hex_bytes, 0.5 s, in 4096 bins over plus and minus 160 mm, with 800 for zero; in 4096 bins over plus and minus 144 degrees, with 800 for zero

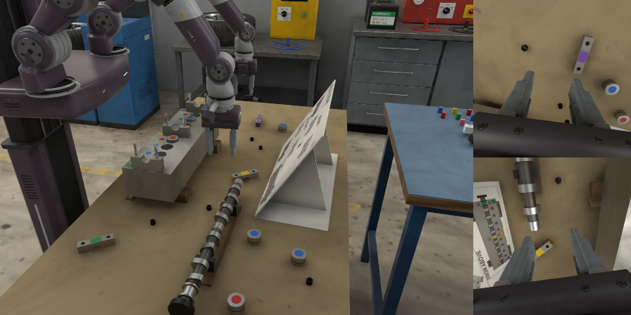R -41 474 884, -1 100 0, -99 -1 14, 50. L 25 487 1390, -1 100 -1, 99 1 -13, 50. Base. Camera 627, 0 49 87, 100 0 0

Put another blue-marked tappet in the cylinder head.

99A5399458047FE7E0768BE48D8AFB7FE8037E3769800800800
